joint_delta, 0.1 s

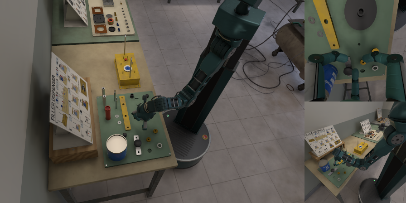R joints 18 22 104 -38 -104 -130, 463 -192 868, 0 -1 -100, -10 99 -1, 39, tips 0 -28 136, 24 14 137, -24 14 136. Torso joints 642. Base. Camera 1084 73 1974, -56 -22 -80, -51 85 13

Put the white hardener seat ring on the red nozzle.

R425480493494502543499t500500500i500500500m500500500
